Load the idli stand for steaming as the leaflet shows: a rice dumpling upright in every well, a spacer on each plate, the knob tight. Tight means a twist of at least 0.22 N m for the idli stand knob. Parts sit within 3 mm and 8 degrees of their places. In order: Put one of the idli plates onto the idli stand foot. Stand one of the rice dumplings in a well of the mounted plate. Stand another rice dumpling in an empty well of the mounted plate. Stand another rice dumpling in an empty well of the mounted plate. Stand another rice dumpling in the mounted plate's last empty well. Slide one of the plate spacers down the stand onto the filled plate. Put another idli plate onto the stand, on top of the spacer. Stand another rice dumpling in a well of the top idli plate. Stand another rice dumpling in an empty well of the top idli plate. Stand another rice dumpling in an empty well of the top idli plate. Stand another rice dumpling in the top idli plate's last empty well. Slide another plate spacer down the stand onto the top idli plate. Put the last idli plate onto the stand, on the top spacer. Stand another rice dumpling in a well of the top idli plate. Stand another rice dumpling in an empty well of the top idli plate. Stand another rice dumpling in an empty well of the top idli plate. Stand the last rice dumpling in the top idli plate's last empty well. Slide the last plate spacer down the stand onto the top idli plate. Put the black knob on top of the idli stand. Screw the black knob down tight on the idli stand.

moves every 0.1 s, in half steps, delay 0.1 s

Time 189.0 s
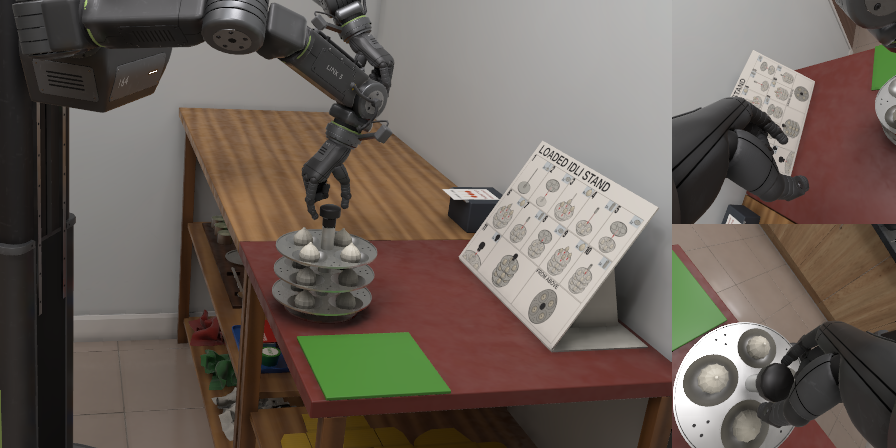C519 R509627631522597513417526451029t513510604i513569605m505536562r492534555l482533550e465543601 L524587685500600500414500550025t512487604i513435605m505463562r492466556l482467550e476540767

hold
hold
Rt500503500i500497500
Rt500505500i500495500
R498500499501502498500t500505500i500495500
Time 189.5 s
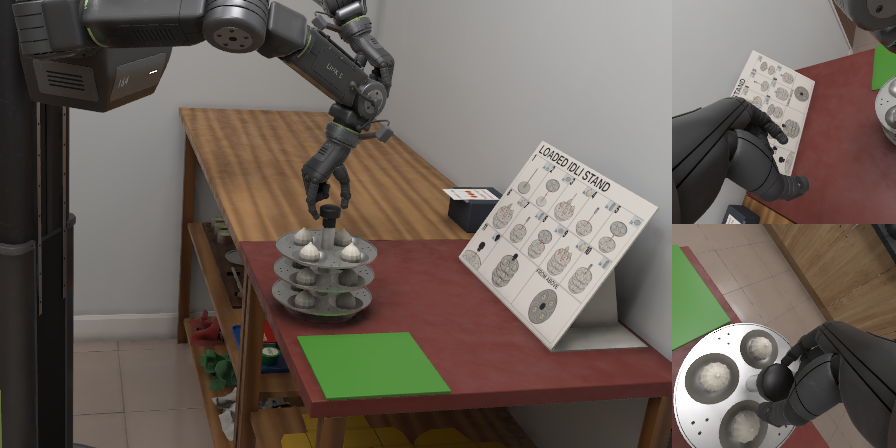C519 R509627631522597513418526450026t513512604i513566605m505536562r492534555l482533550e466543601 L525587685500600500413500550025t512487604i513435605m505463562r492466556l482467550e476540767

R498500499502506499500t500504500i500495500
R498498499500508500500t500504500i500495500
R498498499500508500500t500504500i500501500
R498498499500508500500i500496500
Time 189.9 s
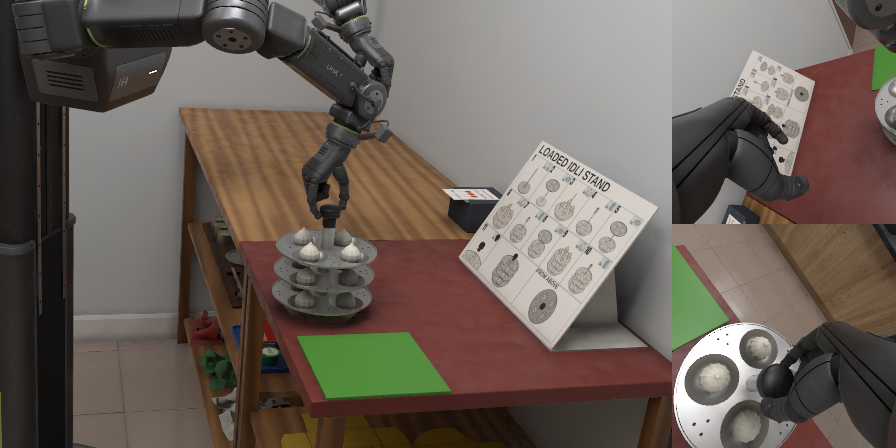C519 R509627631523597513416526453022t513516605i512564605m505536562r492534555l482533550e466543601 L524587685500600500414500550025t512487604i513435605m505463562r492466556l482467550e476540767

R498500499500510500500t501509498i501490498m500500498r500500498l500501498
R498502499500528500500t501515497i502483497m500500497l501500498
R496504501499552498500i502483496r500500497l501500498
R496504501499588498500t502516496i502482496m500500497l501500498e500512494
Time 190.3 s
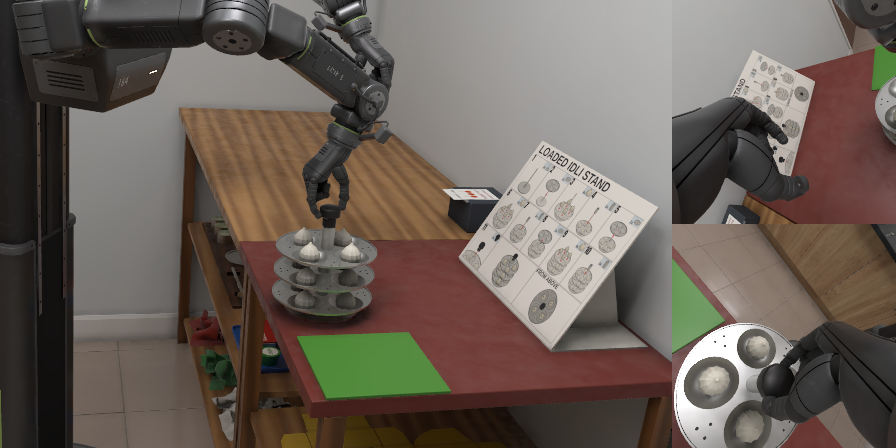C519 R509627631524597509410526465020t512517604i513562605m505536559r492534553l482533548e466544600 L524587685500600500413500550025t512487604i513435605m505463562r492466556l482467550e476540767

R497504503501618498500m500500497r500500498
R499502504502638499500t503517496r500500498l500500498
R501502504502646499500i501484496m500500497r500500498l500500498e488530445
R501502504502648499500e485536434
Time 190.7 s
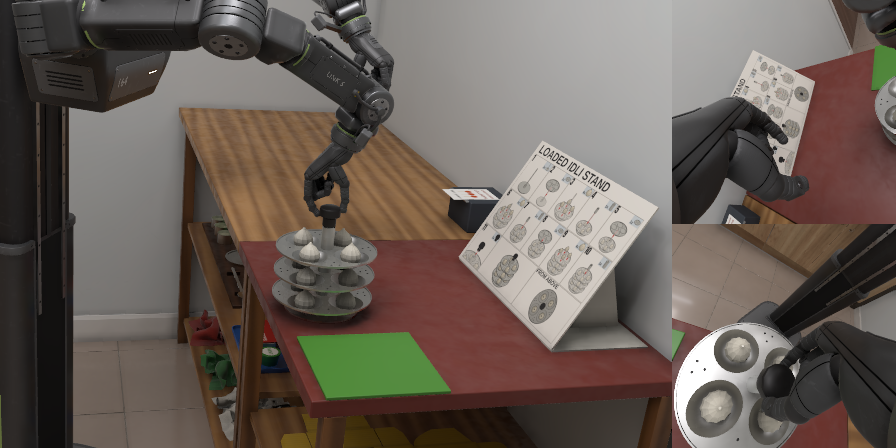C519 R509627632525596491409527532020t513516604i513562605m505536556r492533551l482533546e465546596 L524587685500600500414500550025t512487604i513435605m505463562r492466556l482467550e476540767

R502502501500648500500m500500498r500500498l500501498e476534426
R504502501502650499500
R504502499502650499500m500501498r500501498
R504502499501650498500
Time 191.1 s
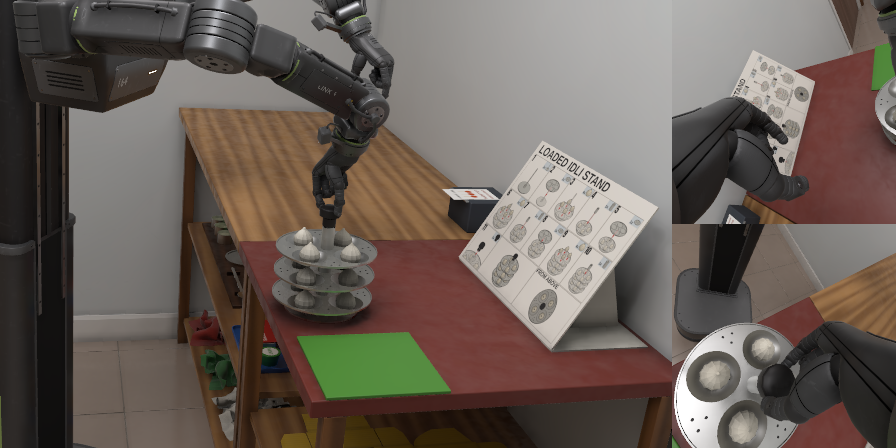C519 R509627632509596475464527589020t513517604i512562605m505537554r492534549l482534544e461549584 L524587685500600500413500550025t512487604i513435605m505463562r492466556l482467550e476540767

R503502497501650498500
R503502495502648499500r500501499l500501499e479468471
R502502493502648499500e478482469
R502502493502648499500e485492477
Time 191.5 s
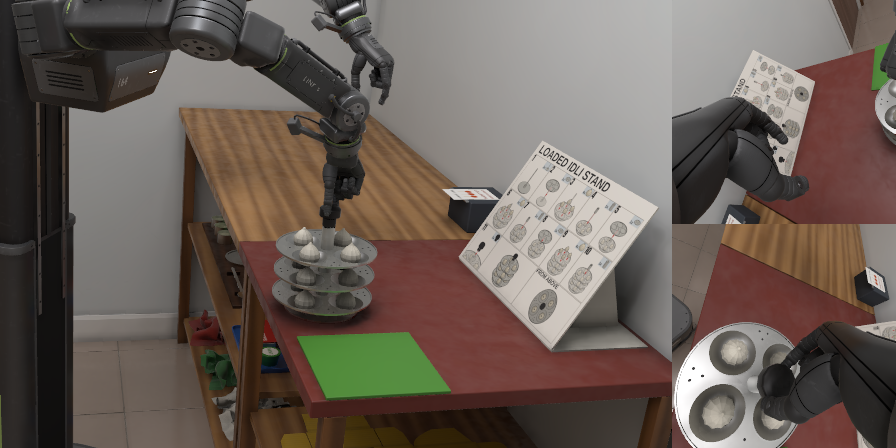C519 R510627632490596474534528590020t513517604i512562605m505537553r492535548l482535543e458544580 L524587685500600500413500550025t512487604i513435605m505463562r492466556l482467550e476540767

R500502494501648498500e492496488
R500502494499648498500i503483497r499501499
R500502492499650498500
R498502492499650498500
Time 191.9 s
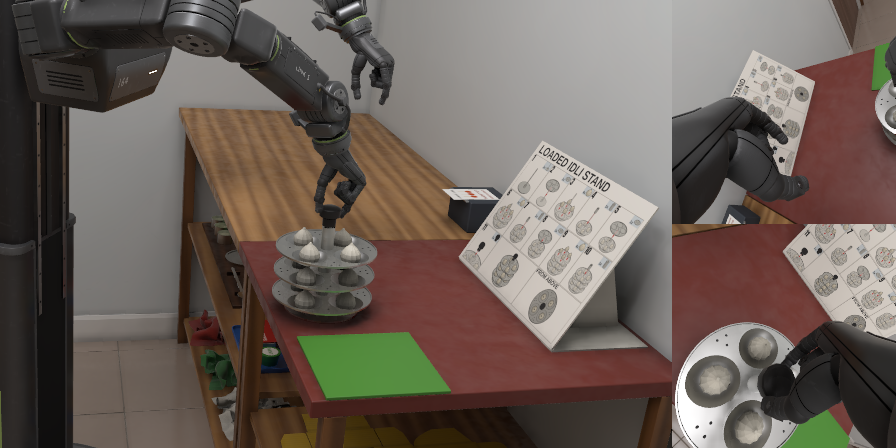C519 R510627631473596494593528525020t513517604i513562605m505537553r491536547l482535543e456541579 L525587685500600500414500550025t512487604i513435605m505463562r492466556l482467550e476540767

R496502493499650498500
R494502493498650499500e524500547
R494502493498648499500e526514546
R492502494498648501500e527520548
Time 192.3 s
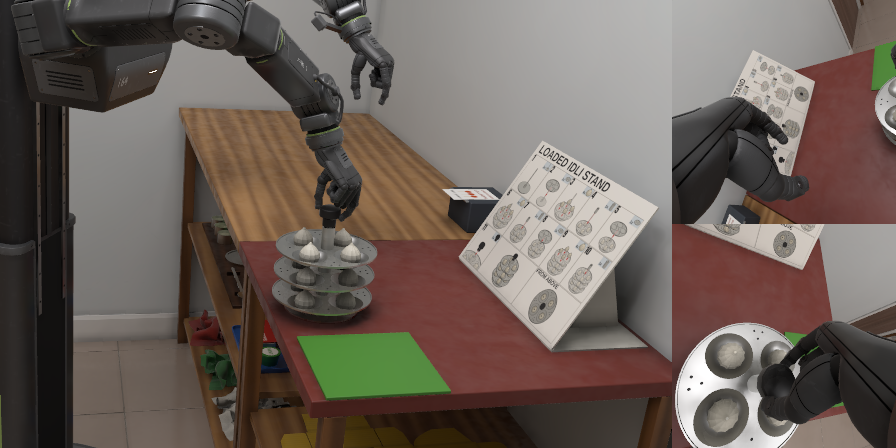C519 R510627631478596516580527447020t512517604i513562605m505537553r491536547l482535543e459540585 L524587685500600500414500550025t512487604i513435605m505463562r492466556l482467550e476540767

R493502496498648501500e527528548
R491504497498648501500e525514557
R491504498498650501500e523504564
R492502500498650501500e519496565
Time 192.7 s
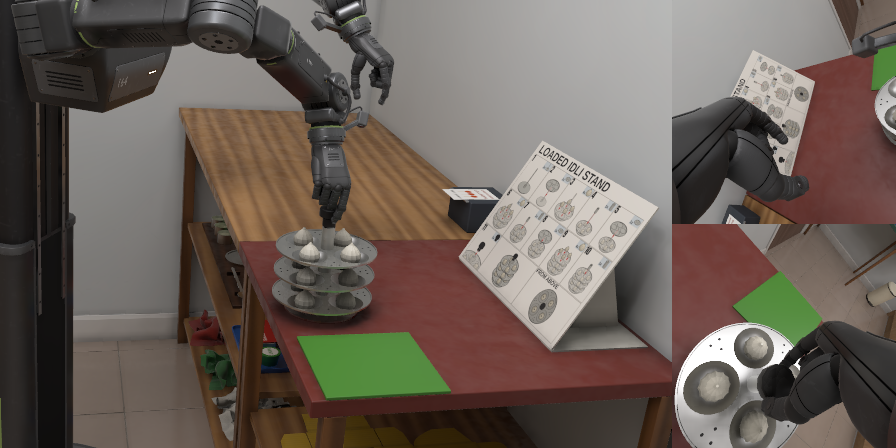C519 R510627631497596527514527405021t512516604i513562605m505537553r491536547l482535543e463542593 L524587685500600500413500550025t512487604i513435605m505463562r492466556l482467550e476540767

R492502500499642502500e514490563
R494502502501602502500e512494549
R496502501500556500500
hold
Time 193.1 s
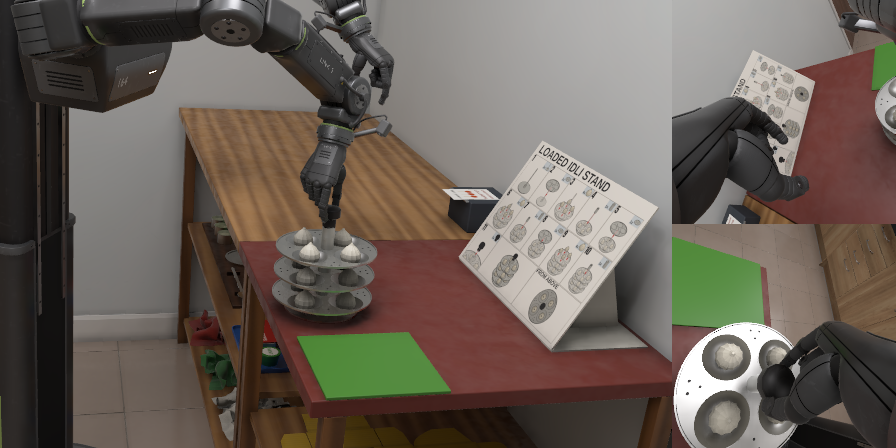C519 R509627631512596523456526414020t512516604i513562605m505537553r491536547l482535543e465540600 L524587685500600500413500550025t512487604i513435605m505463562r492466556l482467550e476540767

hold
hold
hold
R498500499t502509499i500492499
R498496499502496499500t500499500i500499500
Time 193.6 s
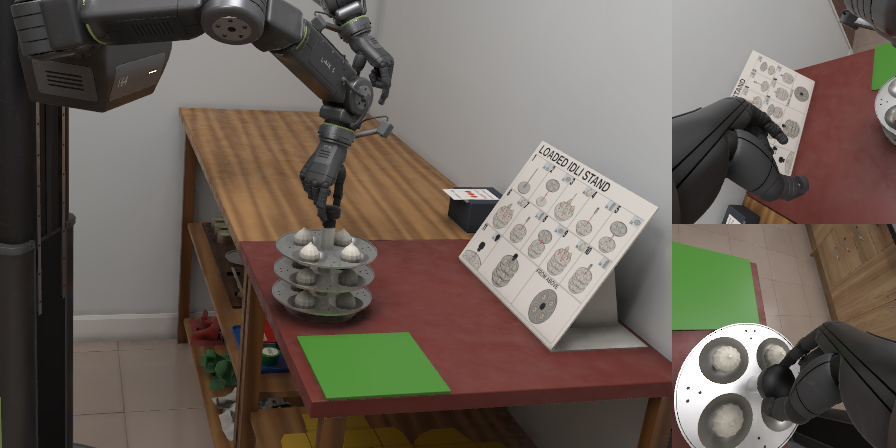C519 R509627631514597522452526416021t512516604i513562605m505537553r491536547l482535543e465540601 L524587685500600500413500550025t512487604i513435605m505463562r492466556l482467550e476540767

R499496498502470499500i500501500
R499498498502436499500t500498500i501501500
R501498498500400500500t500498500i501501500
R501498498500374500500t500497500i501502500
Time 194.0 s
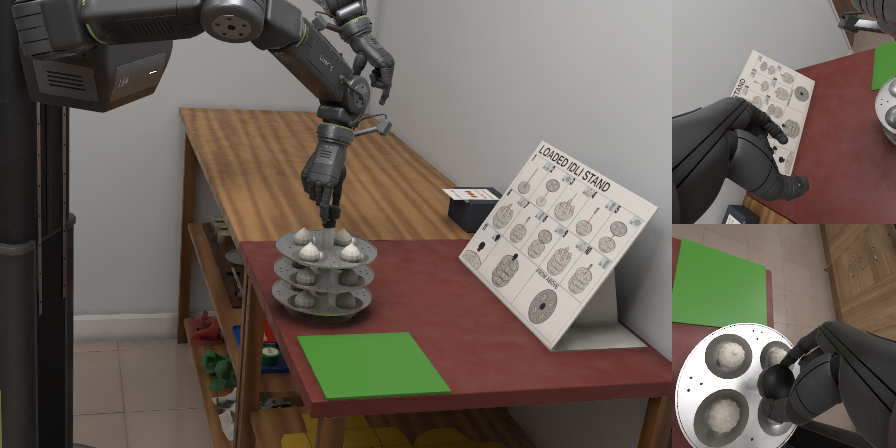C519 R510627631509596525470527408024t512514604i513564606m505537553r491536547l482535543e465539600 L525587685499600500413500550025t512487604i513435605m505463562r492466556l482467550e476540767

R502498499500362500500t500496500i500505500m500499504r500500502l500499502e487498456
R502498501500356500500m500500505r500499503l501498503e483516434
R502500501500354500500t501498500i499502500m500500505r500498506l500498505e478534419
R502498501502354499500m500500505l500499502
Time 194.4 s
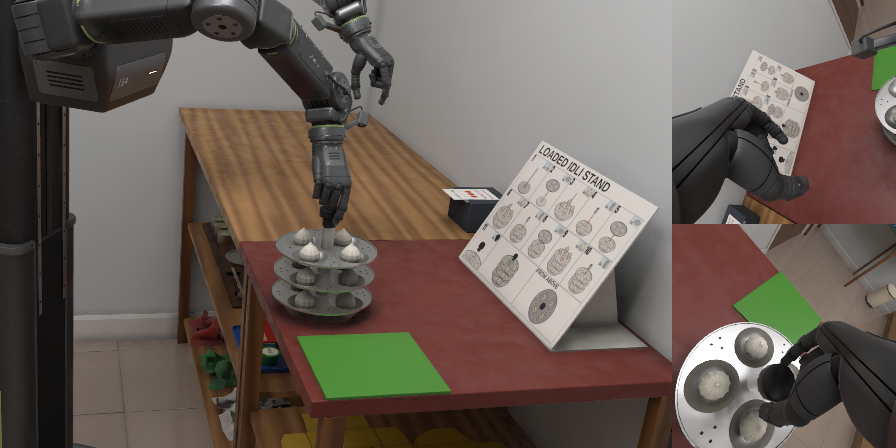C519 R510627631485596522552527419030t512510604i513569606m505537557r491535550l482533546e462539590 L524587685500600500414500550025t512487604i513435605m505463562r492466556l482467550e476540767

R501500502501354498500m500500504r500500503l500500501
R499498504501354498500m500500504r500500503l501500501
R497500505501354498500r500500502l500500502e479510456
R497498505502354499500l500500501
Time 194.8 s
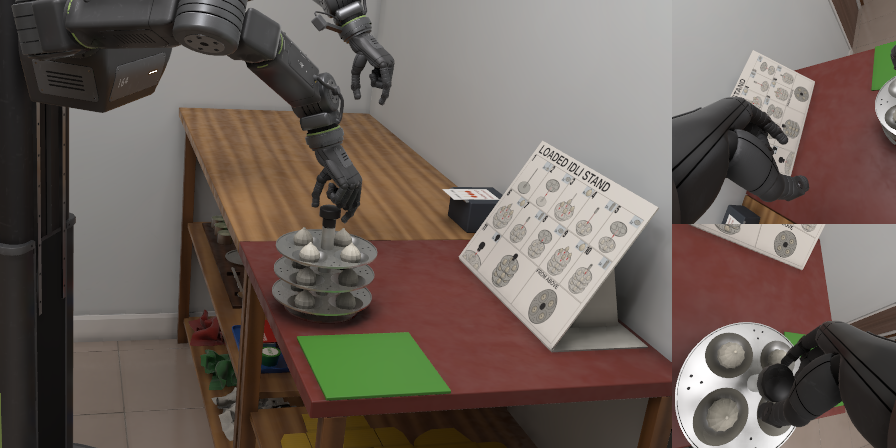C519 R510627631473596504595527485030t512510604i512568606m505537562r491534554l482533548e457542580 L524587685500600500413500550025t512487604i513435605m505463562r492466556l482467550e476540767

R497498503502354499500r500500501l500500501
R497498503502354499500l501500501
R497500503502354499500
R495500504502354499500
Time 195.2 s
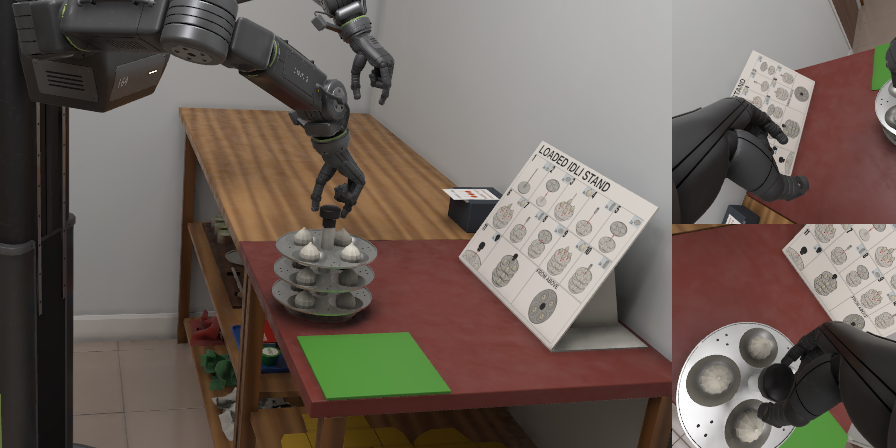C519 R510627632477596485581528552030t512510604i512568606m505537562r491534555l482533549e455545576 L524587685500600500413500550025t512487604i513435605m505463562r492466556l482467550e476540767

R492500502504352499500l500500501e507562502
R492500502504352501500
R492498500502352501500
R492498500502352499500e525534543
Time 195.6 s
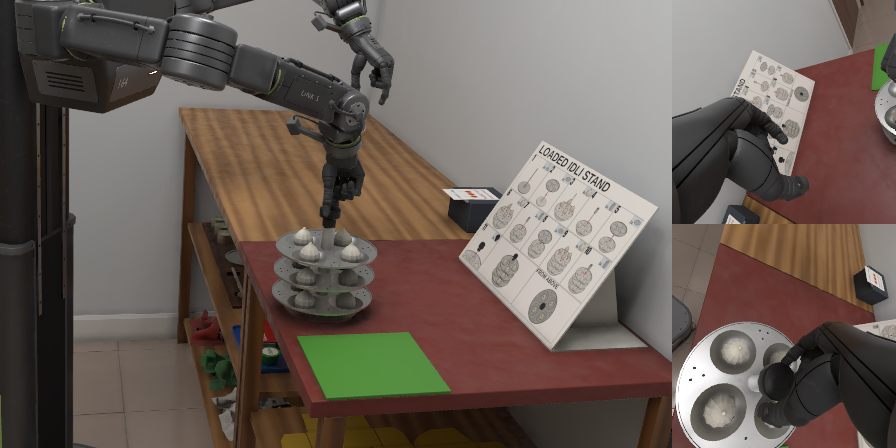C519 R510627631498596473505527596030t512510604i512568606m505537562r491534555l482533550e457557576 L524587685500600500413500550025t512487604i513435605m505463562r492466556l482467550e476540767

R491498498502352499500e531506556
R491500498502352499500e535476571 Le503500497
R493500498500352500500e538462580
R494498495500352500500e532454580
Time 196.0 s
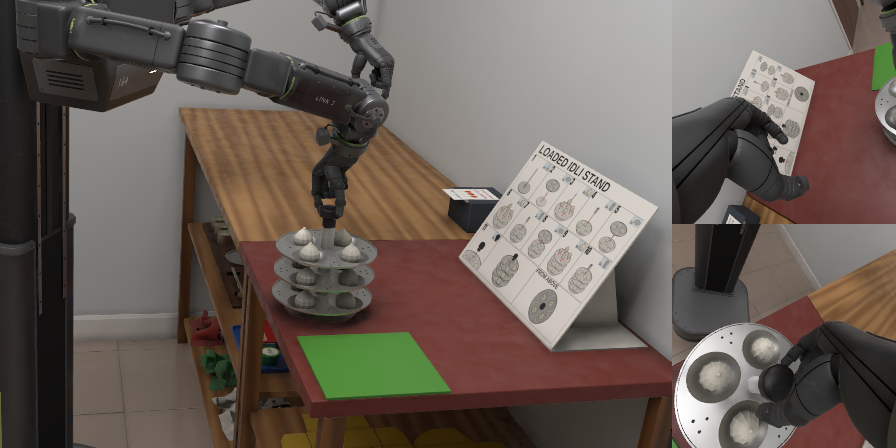C519 R509627632519596482431526568030t512510604i512568606m505537562r491534555l482533550e462555586 L525587685500600500413500550025t512487604i513435605m505463562r492466556l482467550e476540767

R496496493498352501500e524454576
R496496493498360501500e518454570
R498496492498400501500e514466554
hold
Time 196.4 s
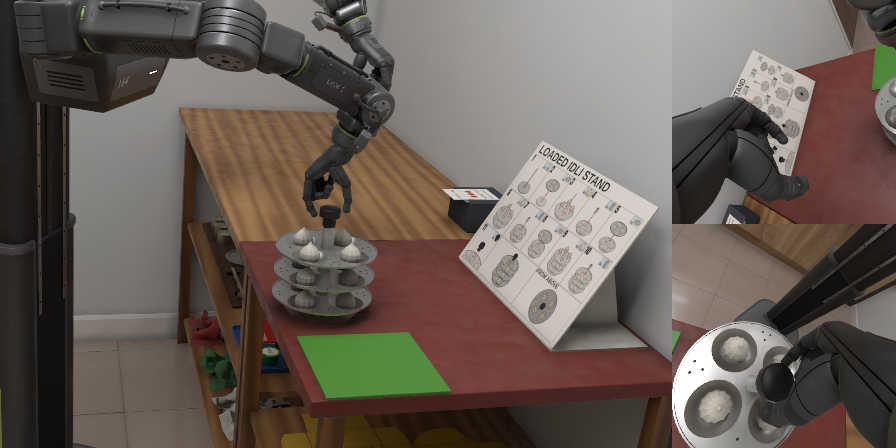C519 R509627632526596501404526500030t512510604i512568606m505537562r491534555l482533550e465548596 L525587685500600500413500550025t512487604i513435605m505463562r492466556l482467550e476540767

R496498495498480501500
R497498497
hold
hold
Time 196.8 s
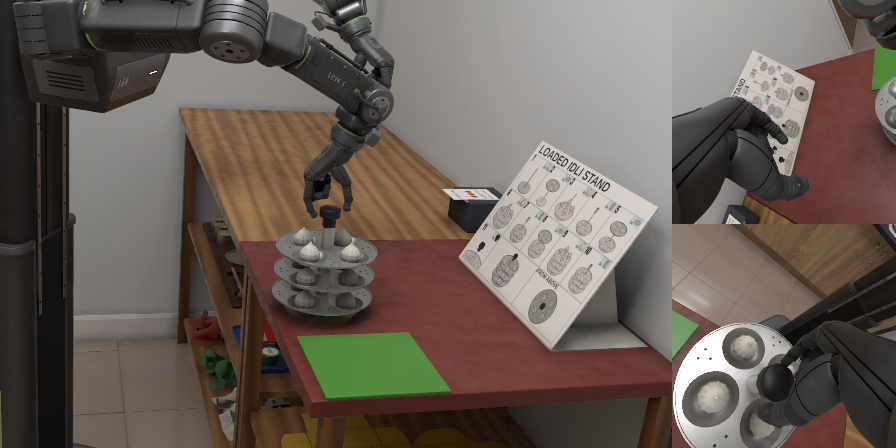C519 R509627631526597502404526492030t512510604i512568606m505537562r491534555l482533550e465547598 L525587685500600500413500550025t512487604i513435605m505463562r492466556l482467550e476540767

R498500499t500505500i500495500
R497500497499498498500
R497500497499500498500t500505500i500495500
R497500497499504498500t500504500i500497500
R498500499500508500500t500504500i500499500
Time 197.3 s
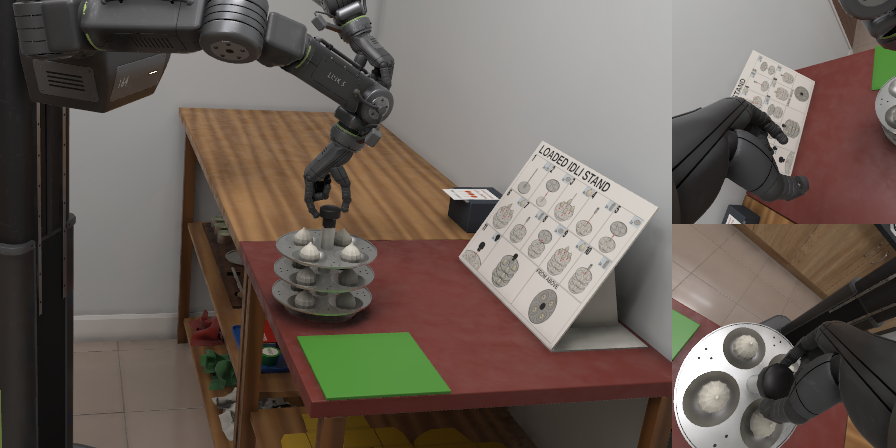C519 R509627631526596502404526491024t513514604i512565606m505537562r491534555l482533550e465547598 L525587685500600500413500550025t512487604i513435605m505463562r492466556l482467550e476540767

R498500499500508500500t501500500i500497500
R498498499500508500500t501506499i501491498m500500499r500500499l500500499
R498498499500510500500t501512498i502485497m500500497r500500497l501500498
R498500499500528500500t501516497i502482496
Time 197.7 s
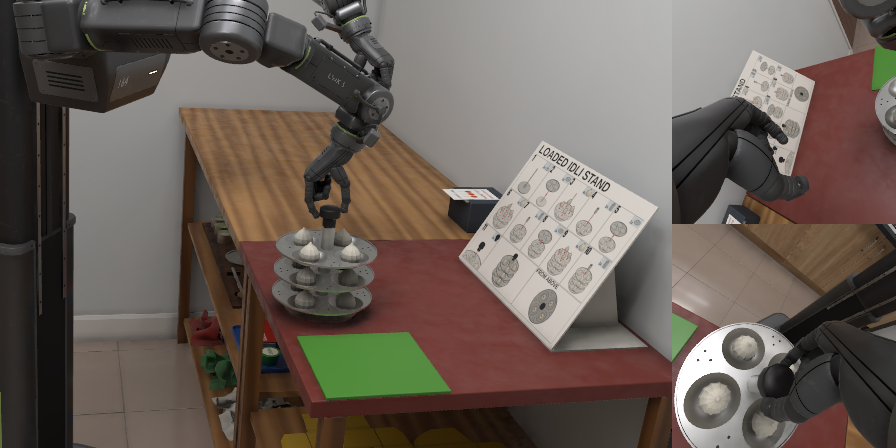C519 R509627631526596501404526496022t512516604i512563605m505537562r491534555l482533550e465547598 L525587685500600500413500550025t512487604i513435605m505463562r492466556l482467550e476540767

R498504501500552500500m500500497l501500498e498506492
R499504502500588500500t502516496i502482496m500500497r500500498l501500498
R499504502499618498500r500500498
R501502504499638498500m500500497r500500498l500500498e483524442
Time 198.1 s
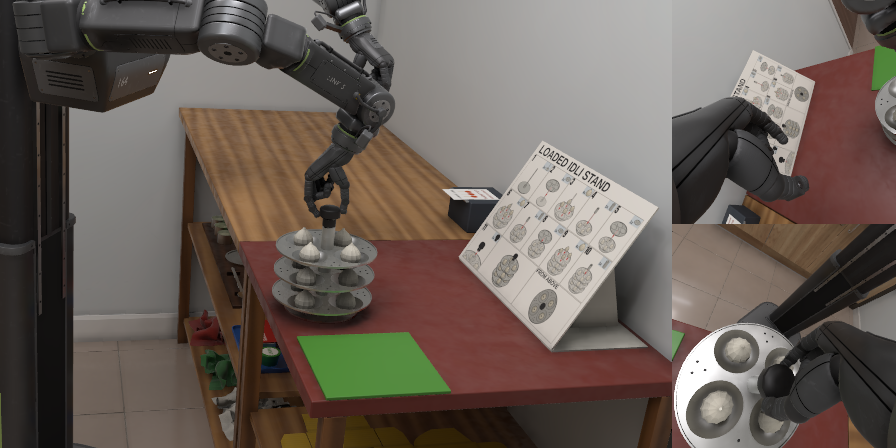C519 R509627631525596492407526527020t512517604i513562605m505537558r492534552l483533547e465548595 L524587685500600500414500550025t512487604i513435605m505463562r492466556l482467550e476540767

R502502501502648499500r500500498l500500498e474528426
R504502501502650499500
R504500499502650499500t503517497m500500498r500500498l500501498e474484447
R504502499501650498500e477472459
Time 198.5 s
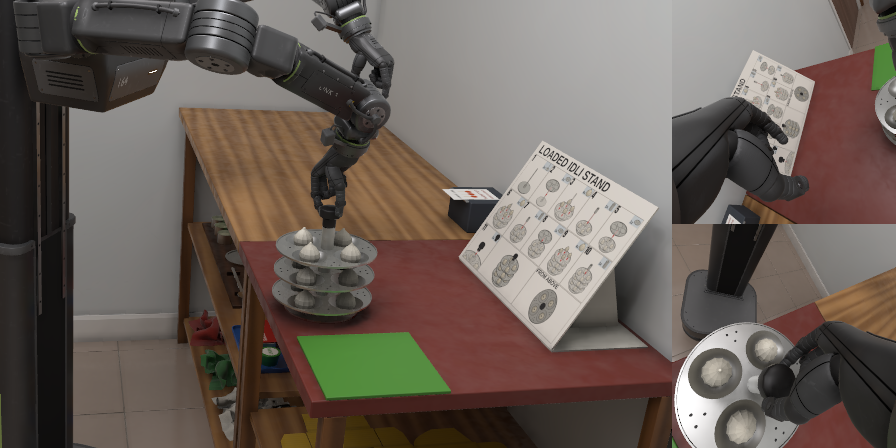C519 R509628632511596475457527586020t512517604i513562605m505537556r492534550l482533545e461549584 L524587685500600500413500550025t512487604i513435605m505463562r492466556l482467550e476540767

R503500497501650498500
R503502495501650498500m500501498r500501499l500501499e479468471
R502502493502650499500e482480474
R500502494502650499500e484498473
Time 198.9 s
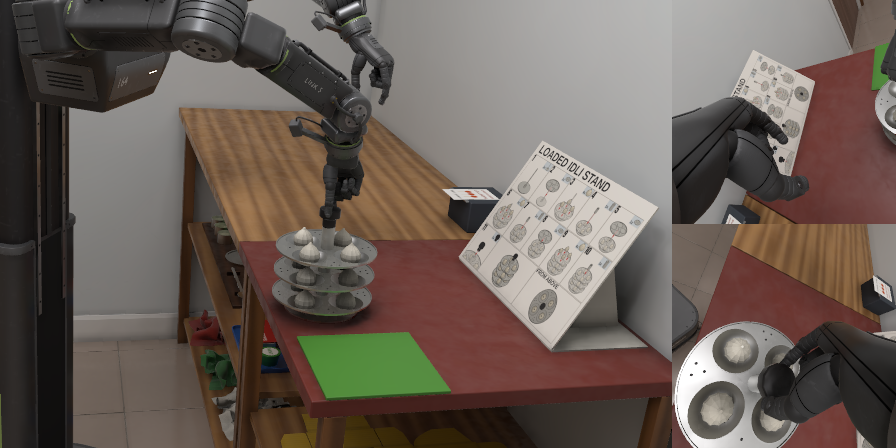C519 R510628632489596474537528588021t513517604i513562605m505538553r492534548l482534543e457543579 L524587685500600500413500550025t512487604i513435605m505463562r492466556l482467550e476540767

R500500494503650497500e492500486
R500502494501650496500r500501499
R498500492501650496500
R498500492499650496500
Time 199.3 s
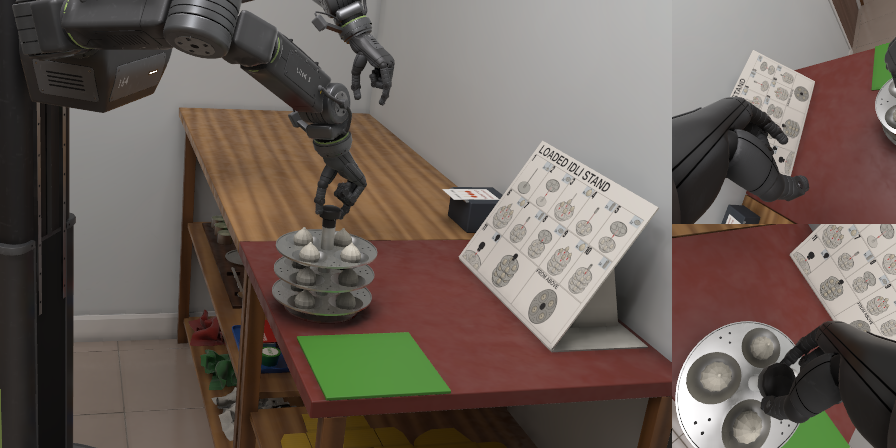C519 R510628631474596489587528540021t513517604i513563605m505538553r492535548l482535543e456542578 L525587685499600500413500550025t512487604i513435605m505463562r492466556l482467550e476540767

R496502493499650498500e521490544
R496502493498650499500
R494502493498650499500
R492502494498650499500
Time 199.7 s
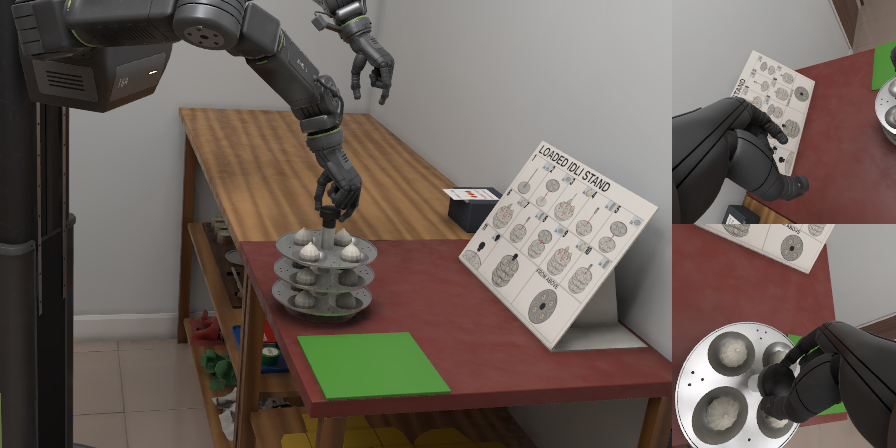C519 R510628631475596512588528460021t513517605i513562605m505538553r492535547l482535543e459540584 L524587685500600500414500550025t512487604i513435605m505463562r492466556l482467550e476540767

R490502495498650499500
R491502497498648501500e525516555
R489502499498646501500e523502564
R492502500498632501500e519494563
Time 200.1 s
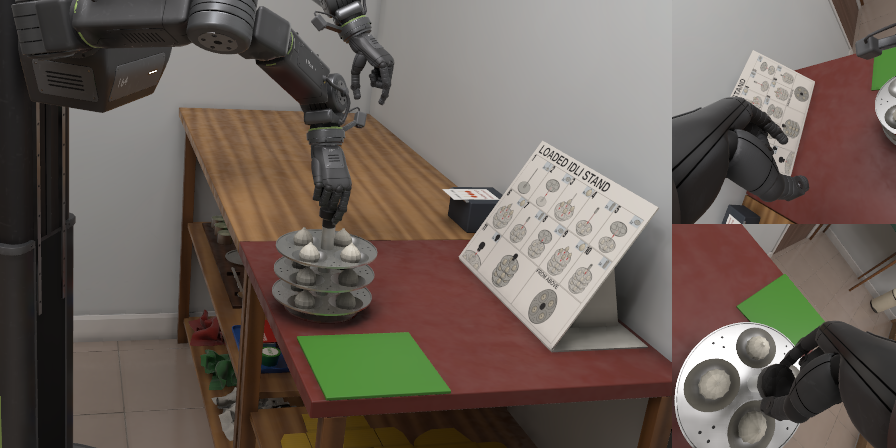C519 R510628631496596527518527406021t513516605i513562605m505538553r492535547l482535543e463542593 L524587685500600500413500550025t512487604i513435605m505463562r492466556l482467550e476540767

R492500500498614501500e514500548
R494502500498590501500e510498541
R494502500499570502500
R496502501500544500500t505517496i501483496r499501499e504498522
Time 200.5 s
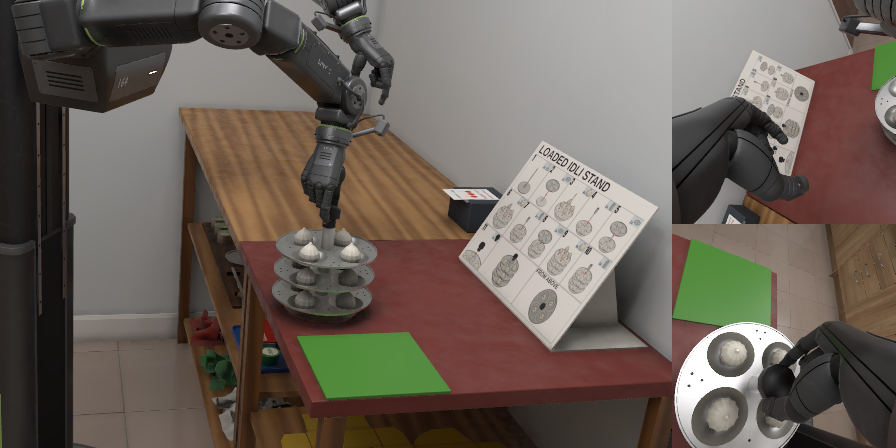C519 R509628631512596524459527413021t511516605i513562605m505538553r492535547l482535543e465541600 L524587685500600500413500550025t512487604i513435605m505463562r492466556l482467550e476540767

hold
R496500499500508500500
hold
hold
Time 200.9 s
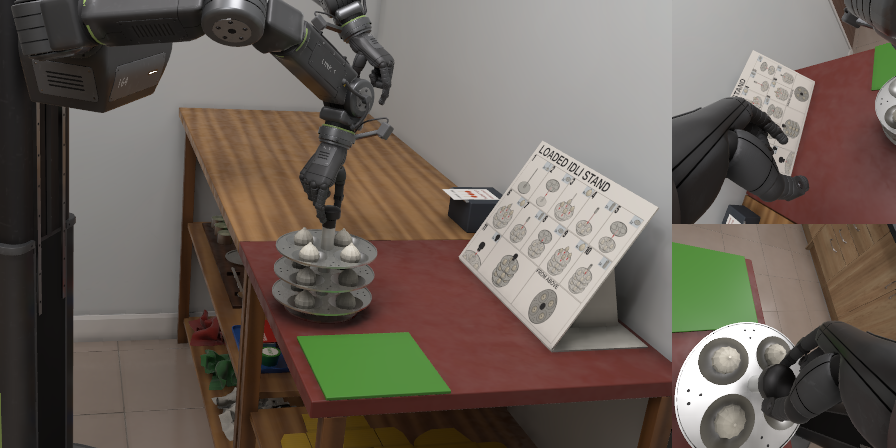C519 R509628631515596522447527420021t512516604i513562605m505538553r491536547l482535543e465540601 L524587685500600500414500550025t512487604i513435605m505463562r492466556l482467550e476540767

hold
R498502499t505516496i501486497
Rt504508500i501496501m500497509r500500501
Rt503495502i503512502m499505534r500499502l500500501
Rt501482501i503522500m499533550r500498505
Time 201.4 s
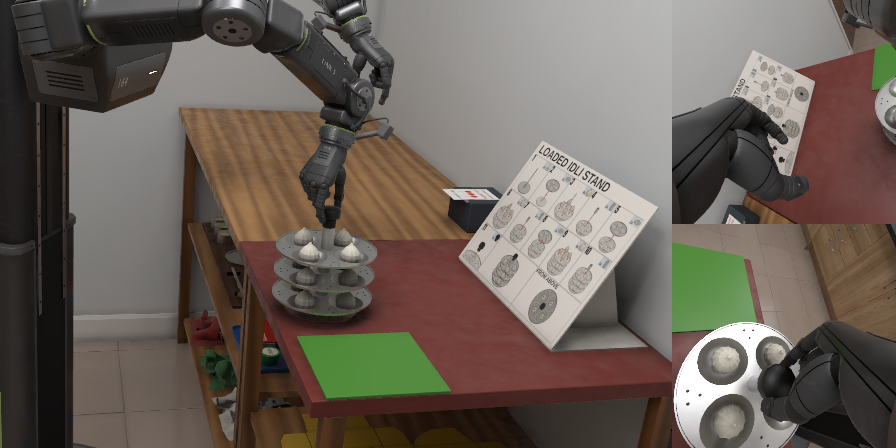C519 R509628631515596522447526419021t514515605i513564607m505534564r491536548l482535543e465541602 L524587685500600500413500550025t512487604i513435605m505463562r492466556l482467550e476540767

Rt499476499i505520499m499548542r500498506l500499503
Rt499479497i503513497m501548524r500499504l501498506
Rt499488497i504508498m501543513
Rm501547510r500500502
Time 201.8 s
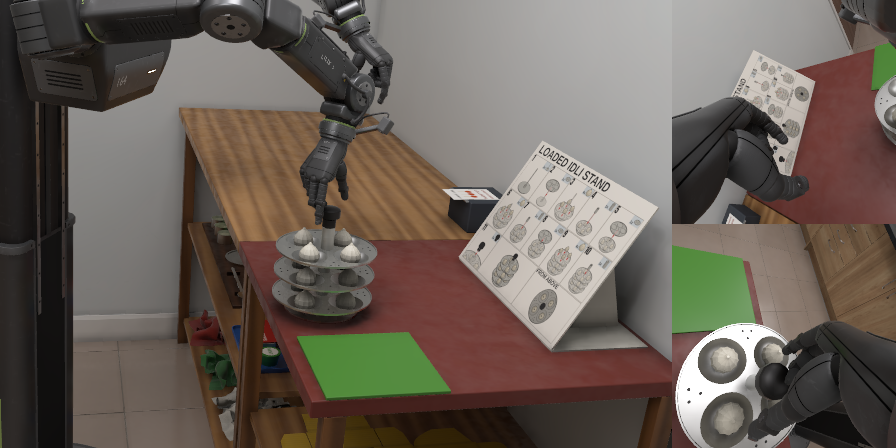C519 R509625632515596521447526420060t513493604i518584605m504547595r491534553l482533548e465540601 L524587686500600500413500550025t512487604i513435605m505463562r492466556l482467550e476540767

Rm501552507
R496520493m501557505
Rm501561503r500500501
Rm501564501
R496516493t500510501i500495501m501529510
R496506495t500516501i500490501m501522510
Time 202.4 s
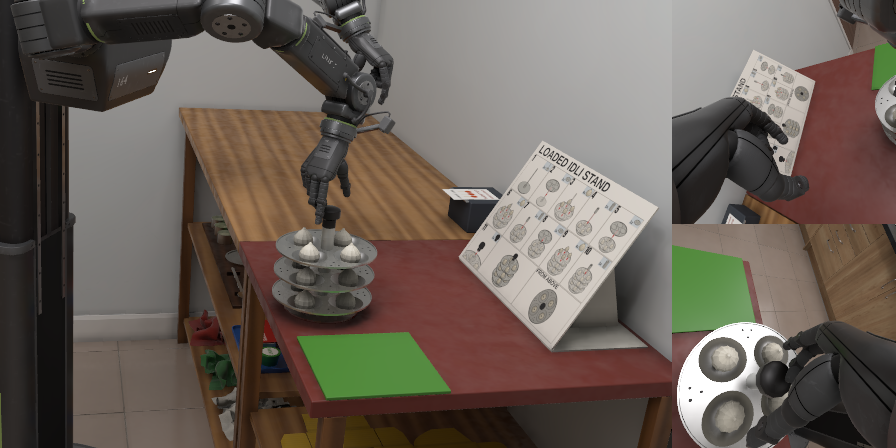C519 R510625632515597521446526420067t512490603i520589604m505549596r491534555l482533550e465540602 L524587686500600500413500550025t512487604i513435605m505463562r492466556l482467550e477540767

R497500497500484500500t500516501i500488501m501520510
R499500496498456501500t500512500i500488500m501519509
R499504496494420502500t500506500i500489500
R501508496490386501500i500501500m501517507e495478504
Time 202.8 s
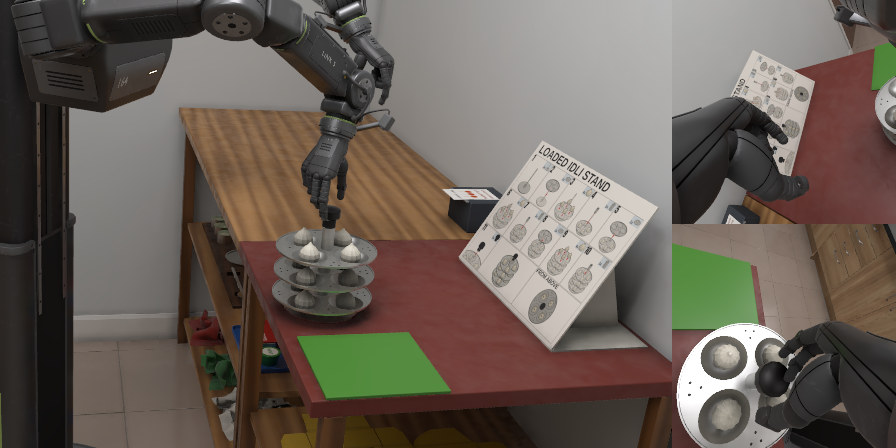C519 R510624632510597522463525410041t513508604i520572606m505552599r491534555l482533550e465538602 L524587685500600500414500550025t512487604i513435605m505463562r492466556l482467550e476540767

R503510497487362500500t500502500i500496500m500514505e491470498
R503512497485350498500m500517506e489482476
R502512499484346496500m501519506e485510436
R501512502486344494500m501521507e479540402
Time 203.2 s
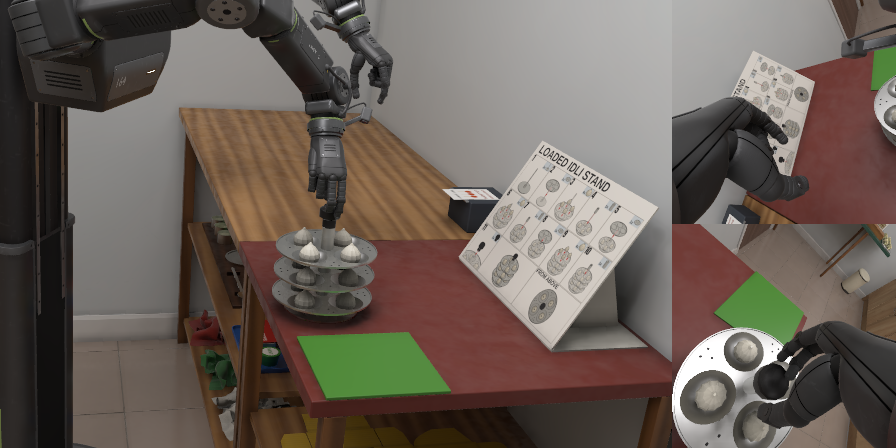C519 R509624631496598517529518406039t513510604i520569606m504553599r491534555l482533550e463534601 L524587685500600500414500550025t512487604i513435605m505463562r492466556l482467550e476540767

R502512501489344491500m501524507e472544391
R500514500494344487500m502527507e463534394
R498514501495344485500m502530507e455532397
R494516502500344485500m502528505e446538395
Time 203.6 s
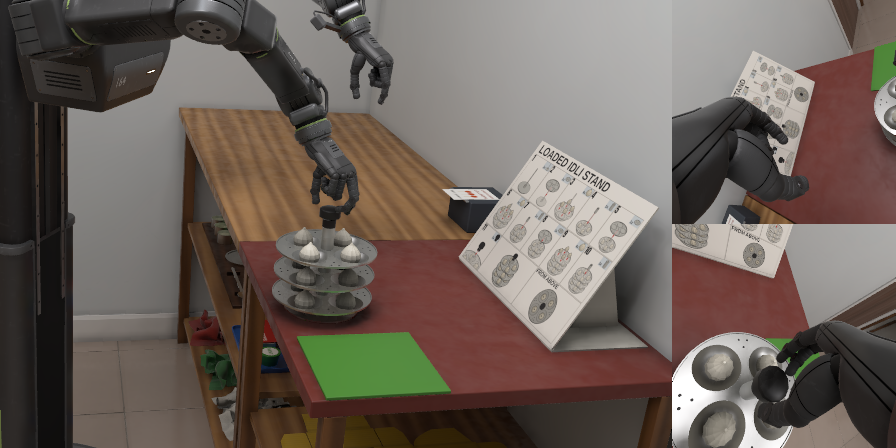C519 R510626631491600503596509472050t513510604i520569606m506577606r491534555l482533550e458540581 L524587685500600500414500550025t512487604i513435605m505463562r492466556l482467550e476540767

R494504500502356485500m500498500e449534411
R491498498502382487500m499487499e457524433
R491498498503406491500m499486499
R493498498505420494500m499492499
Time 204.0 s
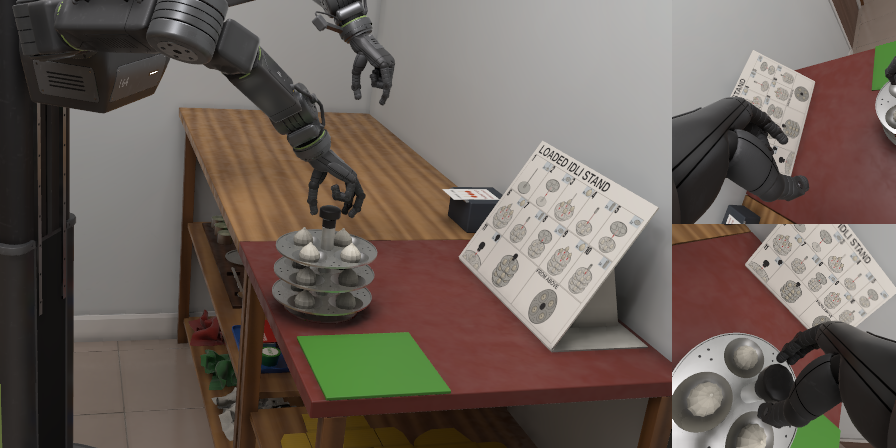C519 R509627631497600499590503543047t512510604i520569606m506572605r491534555l482533550e451544570 L524587685500600500413500550025t512487604i513435605m505463562r492466556l482467550e476540767

R499498498503426497500e503476512
R504498499503428497500e497522490
R502498501503430497500e486576467
R498498501503428497500e482614459
